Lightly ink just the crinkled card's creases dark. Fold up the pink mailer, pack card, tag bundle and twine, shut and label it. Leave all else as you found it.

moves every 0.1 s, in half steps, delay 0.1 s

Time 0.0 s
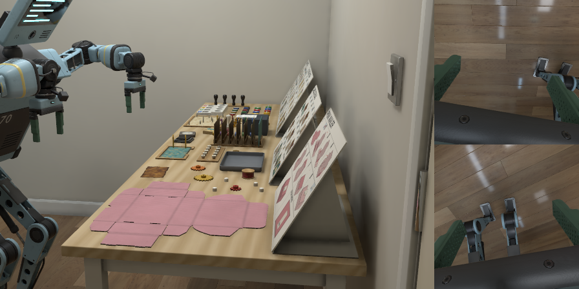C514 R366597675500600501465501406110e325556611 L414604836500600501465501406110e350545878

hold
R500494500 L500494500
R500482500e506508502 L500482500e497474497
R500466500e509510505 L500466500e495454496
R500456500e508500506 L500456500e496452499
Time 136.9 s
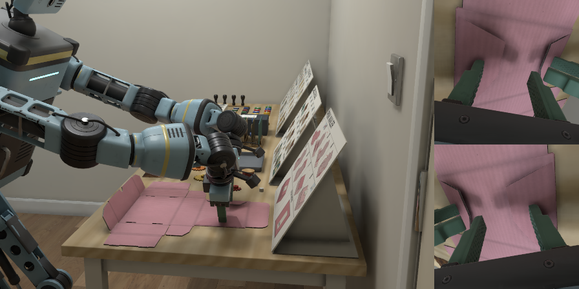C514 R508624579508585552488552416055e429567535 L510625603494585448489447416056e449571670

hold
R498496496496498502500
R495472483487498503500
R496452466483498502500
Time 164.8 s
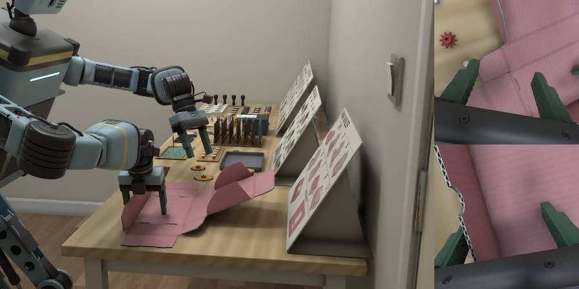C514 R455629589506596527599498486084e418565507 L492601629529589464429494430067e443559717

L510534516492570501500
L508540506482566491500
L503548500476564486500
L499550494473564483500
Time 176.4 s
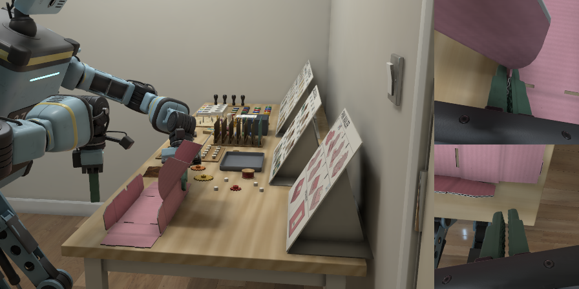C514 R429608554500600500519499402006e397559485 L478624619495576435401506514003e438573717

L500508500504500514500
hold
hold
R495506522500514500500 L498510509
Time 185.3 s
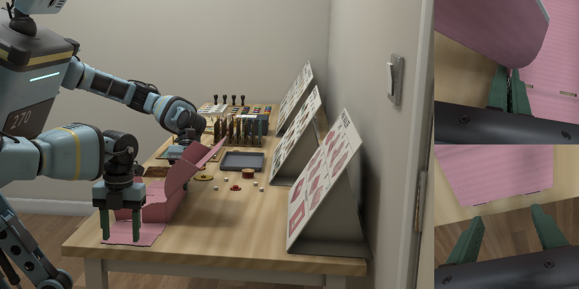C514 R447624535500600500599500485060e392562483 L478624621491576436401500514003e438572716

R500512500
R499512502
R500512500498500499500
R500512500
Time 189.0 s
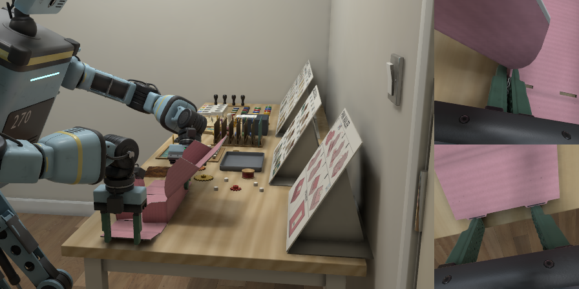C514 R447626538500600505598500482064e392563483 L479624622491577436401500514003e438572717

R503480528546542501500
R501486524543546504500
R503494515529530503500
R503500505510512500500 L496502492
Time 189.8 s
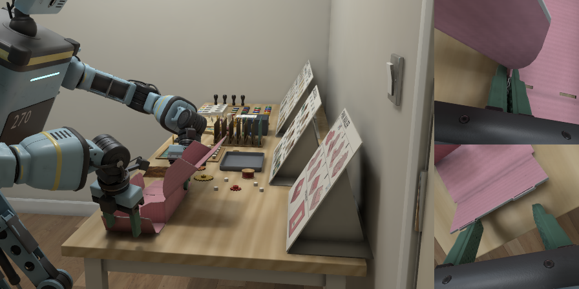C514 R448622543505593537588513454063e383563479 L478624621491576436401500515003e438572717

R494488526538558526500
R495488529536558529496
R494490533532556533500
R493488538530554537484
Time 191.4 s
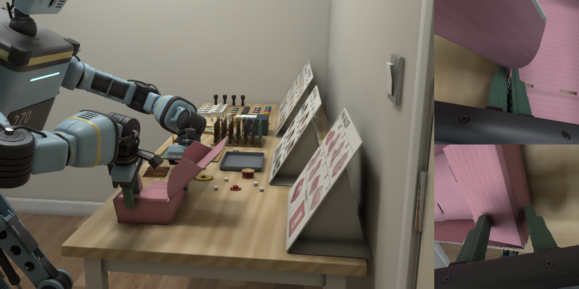C514 R449615576504595531485532406042e407563494 L478624621491576436401500514003e438572717

R501530493459500506500
R502536491483500499500
R513530490493500479500
R524520489494500462500
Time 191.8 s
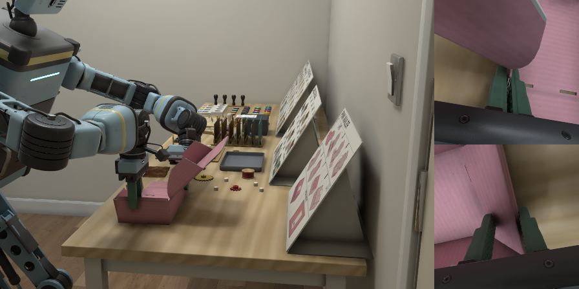C514 R450620576501600500484500401031e418561506 L479624622491576436401500514003e438572717

R533516488492500453500
R536514488490500451500e491508492
R537514489492500453500e493510497
R537512489493500451500e491518498
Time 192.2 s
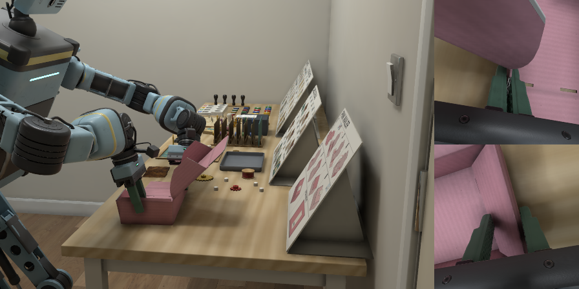C514 R455621574532595495484500401034e416562504 L479624621492576436401501513003e438572717

R536512490492500450500e493526502
R533512488489502453490
R523514488493502471500
R510516485
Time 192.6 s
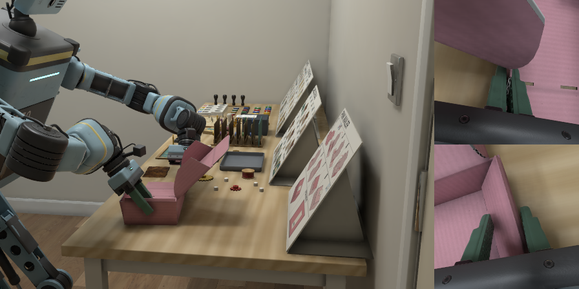C514 R462621572565576492486502401033e414566502 L479624622493577436401501512004e438572717

R507518485494506498490
R507516485494506501490
R506516487494506501490
hold
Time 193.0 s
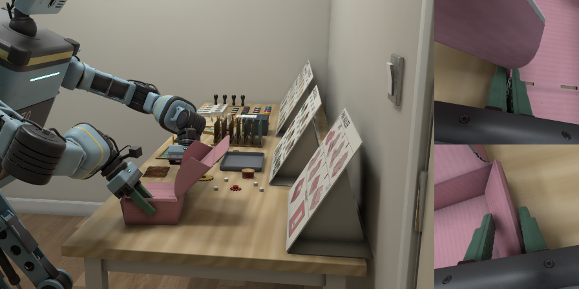C514 R462622572566575493487503401030e413566502 L479624622493577436401501512004e438572717

hold
hold
hold
hold
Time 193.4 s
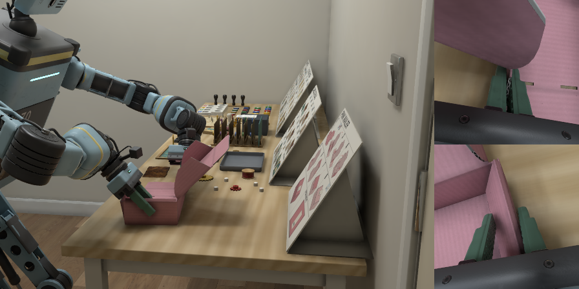C514 R463622572566575493486503401029e413566502 L479624622493577436401501512004e438572717

R506512489494506501490
hold
hold
hold
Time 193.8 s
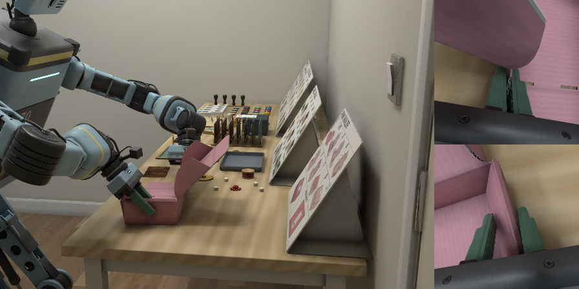C514 R462622572566575492486502401028e413566502 L479624622493577436401501512004e438572717

hold
hold
hold
R506512492496504499490
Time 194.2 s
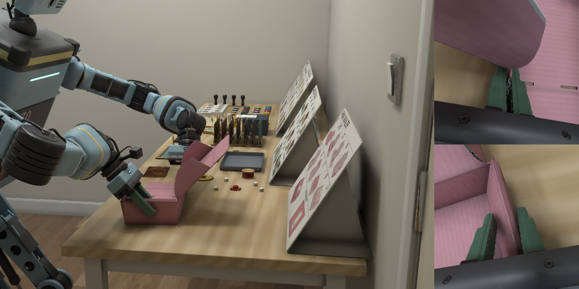C514 R462622571566575492486502401027e413566502 L479624622493577436401501512004e438572717

hold
hold
hold
hold
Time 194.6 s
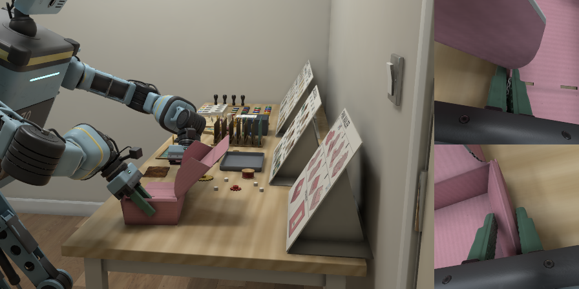C514 R463622571566575492486502401025e413566502 L479624622493577436401501512004e438572717

R506512492494504501490
hold
hold
R507510495496504499490
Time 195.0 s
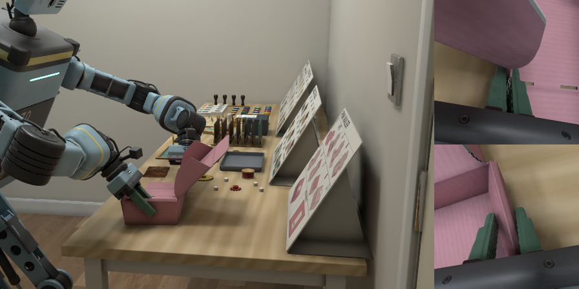C514 R462622571566575492486502401023e413566502 L479624622493577436401501512004e438572717

R507510495496504499490
R505510497497504500490
R507510498497504500490
R507510498496502499490
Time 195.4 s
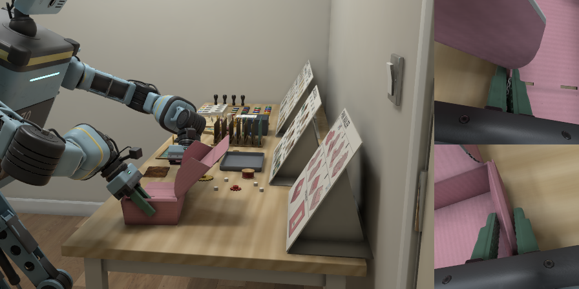C514 R462622571566575491485502401019e413566501 L479624622493577436401501512004e438572717

R506510499496502499491
R506510499497504500491
R507510501497504500491
R507510501496502499492
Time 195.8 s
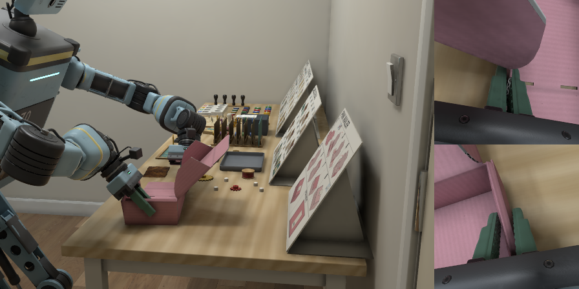C514 R462622570566575491485502401016e413566501 L479624622493577436401501512004e438572717

hold
hold
R507510501498504499500
hold
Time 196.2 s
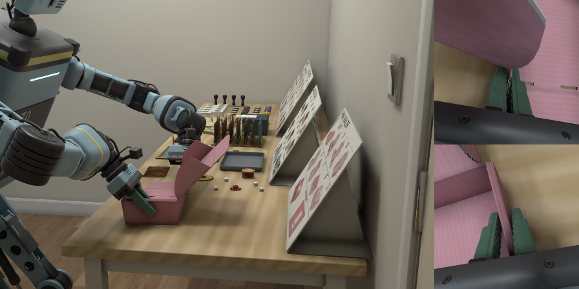C514 R462622570566575491486501401015e413566501 L479624622493577436401501512004e438572717

hold
hold
hold
hold
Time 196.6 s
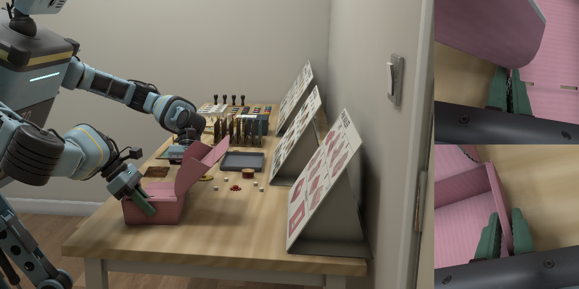C514 R462622570566575492486501401014e413566501 L479624622493577436401501512004e438572717

hold
hold
hold
hold
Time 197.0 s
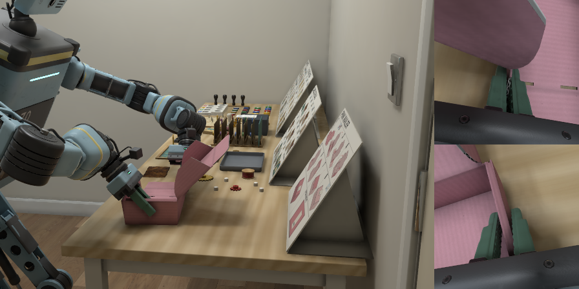C514 R462622570566575491486501401014e413566501 L479624622493577436401501512004e438572717

hold
R506516502498504499506
R506526502
R506530502
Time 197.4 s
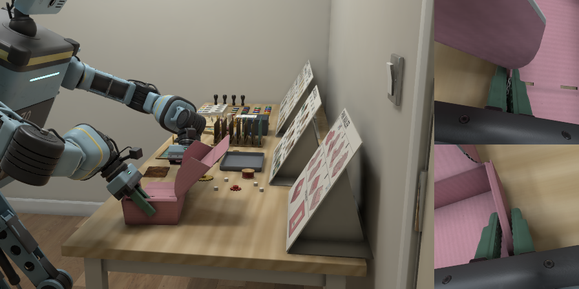C514 R462622570566575491486501401014e413566501 L479624622493577436401501512004e438572717

R506532502497502500506
hold
R504530501500502500500
hold
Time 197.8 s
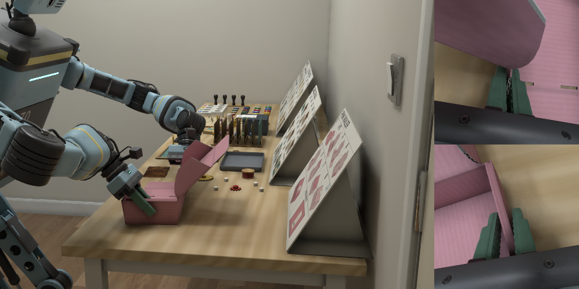C514 R463622570566574490485500401016e413566502 L479624622493577436401501512004e438572717

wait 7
R506530502498502499490
hold
R504530501500502500500
R506530502500504500493
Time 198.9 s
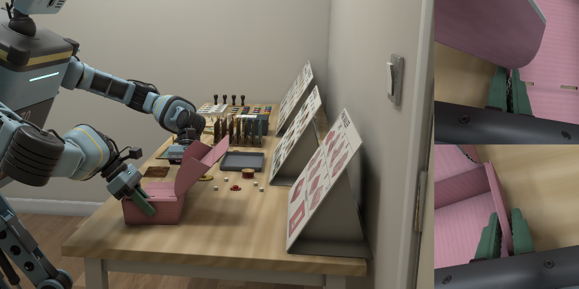C514 R462622570566574491486501401014e413566502 L479624622493577436401501512004e438572717

R506530502498504499493
R506530502498504499493
hold
hold
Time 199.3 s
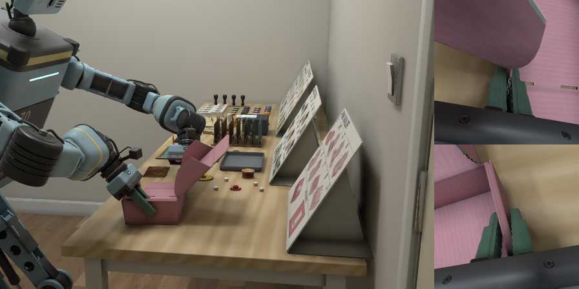C514 R462622570566575492486501401012e412566501 L479624622493577436401501512004e438572717

hold
hold
R506530502497506500510
hold
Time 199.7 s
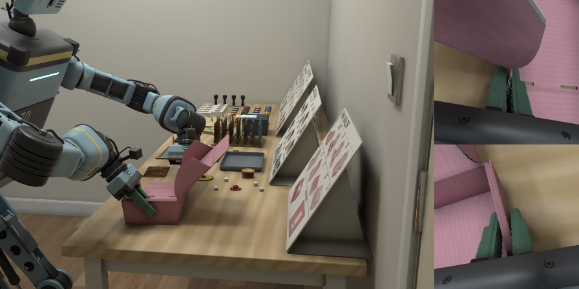C514 R462622570566575492486501401012e412566501 L479624622493577436401501512004e438572717

hold
hold
R504506495500502497490
hold
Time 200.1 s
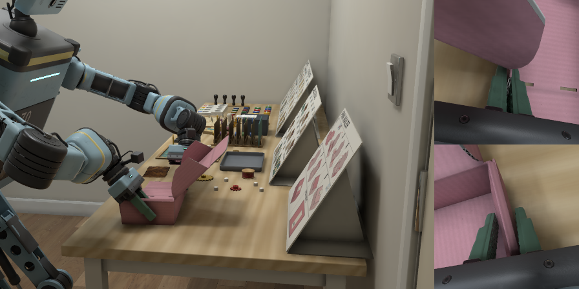C514 R463625571565575490484500401023e413568503 L479624621492577436401500513003e438572717

hold
hold
hold
hold
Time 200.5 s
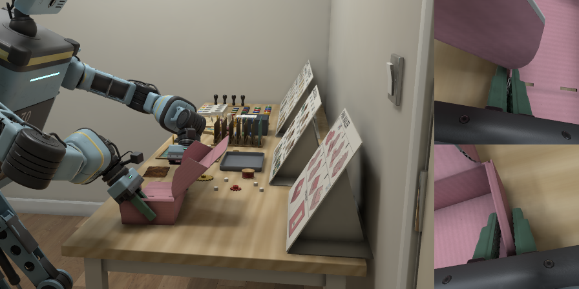C514 R463625570566575490484501401017e413568502 L479624621492577436401500513003e438572717

R503508500
R503514500
R503520500
R503524500
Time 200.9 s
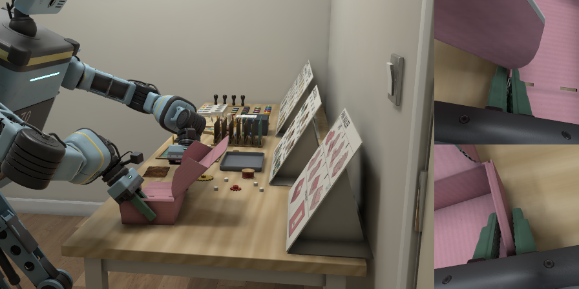C514 R463625570566575491484501401017e413568502 L479624621492577436401500513003e438572717

R503526500
R503528500
hold
hold
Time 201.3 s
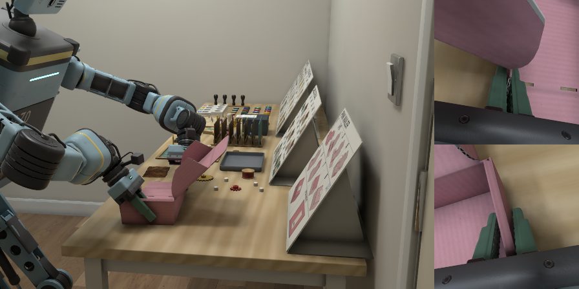C514 R463626571564576491484501401017e412568502 L479624621492577436401500513003e438572717

R504528498
hold
hold
hold
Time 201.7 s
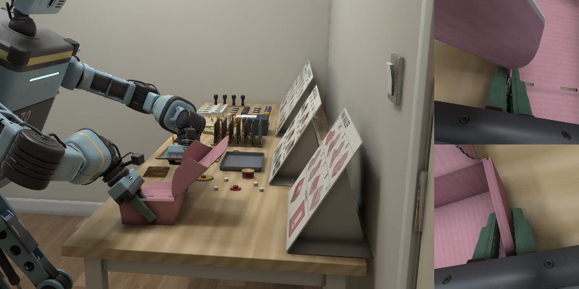C514 R463626571564576491484501401017e412569502 L479624622492577436401500513003e438572717

hold
hold
hold
hold
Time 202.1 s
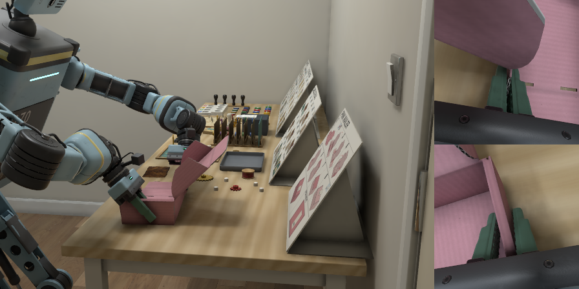C514 R463626571564576491484501401018e413569502 L479624622492577436401500513003e438572717

hold
hold
hold
hold
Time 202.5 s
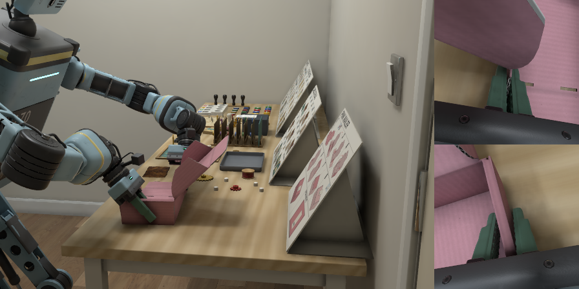C514 R463626571564576490484501401018e413569502 L479624622492577436401500513003e438572717

hold
hold
R504526498497500495510
R504522498
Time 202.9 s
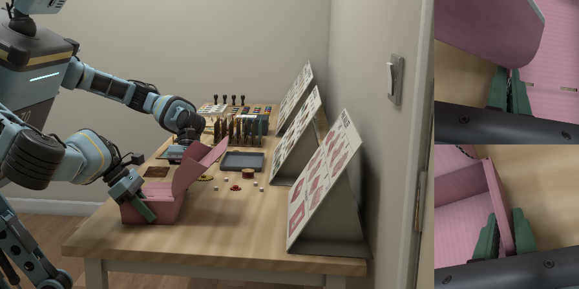C514 R463626571564576490484501401018e413569502 L479624622492577436401500513003e438572717

R503516500498500496500
R503508500
R501502498500500497500
R501498498
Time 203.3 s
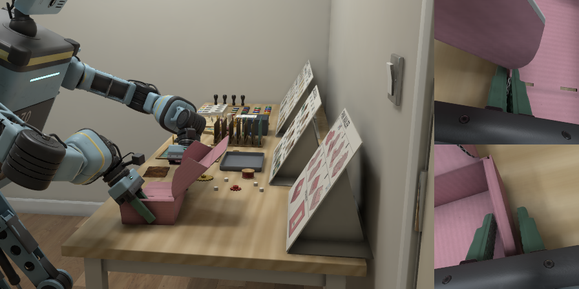C514 R463626571563577491485501401028e413569503 L479624621492577436401500513003e438572717

R504494498
R511494499498498496500
R518494499498494496500
R520492501498490496500
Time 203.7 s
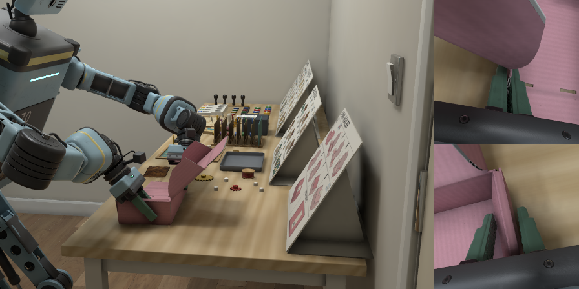C514 R464625571564576492486501401028e413568502 L478624621491576436401500514003e438572717

R520492501498490496500
R522494502497490497500
R522494502498492499500
Re503488500
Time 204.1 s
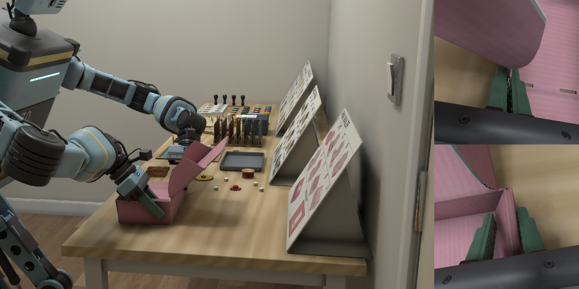C514 R469623572566575496494500400028e413566502 L478624621491576436401500513003e438572717

hold
R500500500
hold
hold
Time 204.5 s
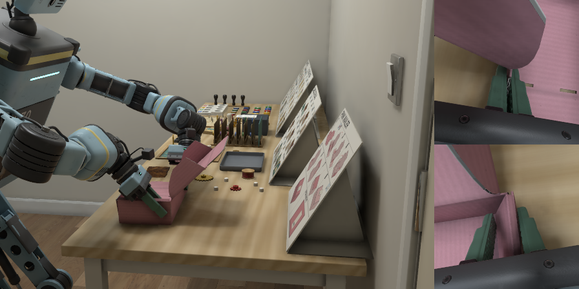C514 R470623572566575497495500400028e413565502 L478624621491576436401500513003e438572717

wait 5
R494502498500500500490
R489504494498502499490
R488504493498504499490
R491504495500504500490
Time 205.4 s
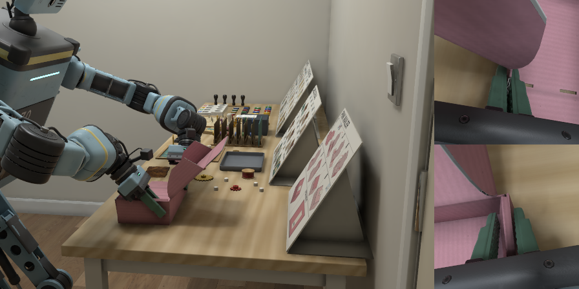C514 R468623571567574496494500400019e413565501 L478624621491576436401500514003e438572716

R494504498500502500492
R496504499500500500494
R497504500500500500494
R497504500502498501495
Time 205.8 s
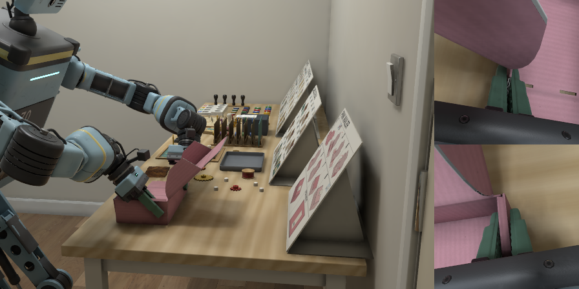C514 R467623570567574493490499400010e413566501 L478624621491576436401500514003e438572716

hold
hold
hold
R497510503502496501506
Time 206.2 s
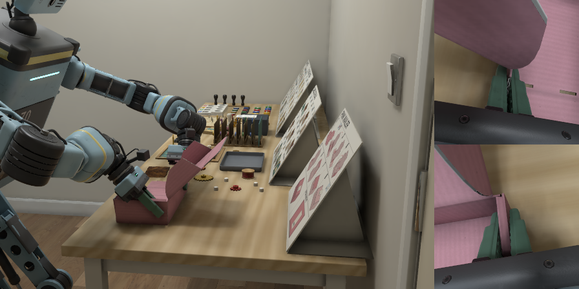C514 R467623570567574492490499401010e413566502 L478624621491576436401500514003e438572716

R497520503
R497528500
R497528500502496504506
R497526500
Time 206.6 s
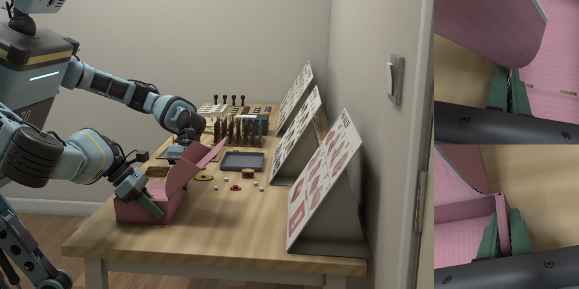C514 R467624570568573492489499401011e412567502 L478624621491576436401500514003e438572716

R499526502
R499528502
R499528502
R499528502
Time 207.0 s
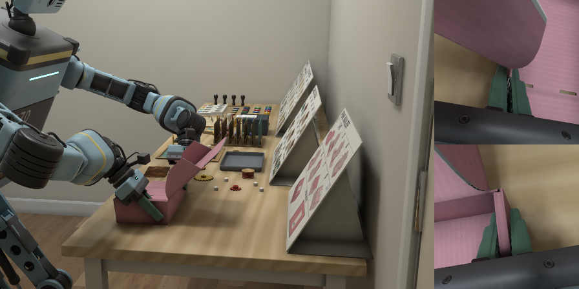C514 R467626570566575493489500401011e412568502 L478624621491576436401500514003e438572716

R500530500
hold
R500530500
hold
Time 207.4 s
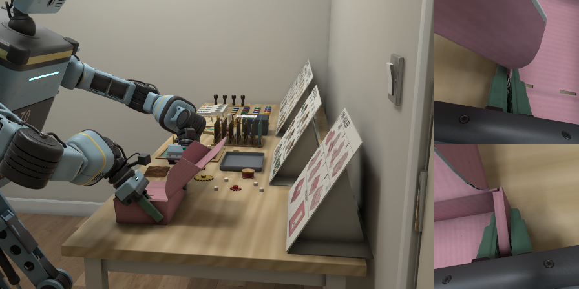C514 R467626570566575493489500401011e412568502 L478624621491576436401500514003e438572716

hold
hold
hold
hold
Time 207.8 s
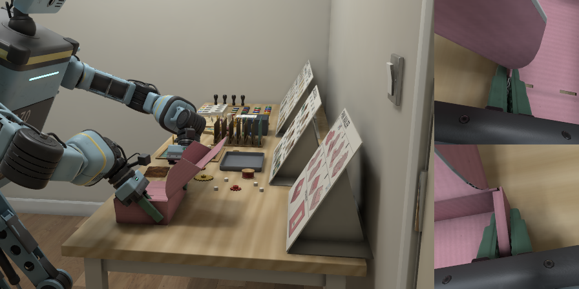C514 R467626570566575493489500401011e412568502 L478624621491576436401500514003e438572716

hold
hold
hold
hold
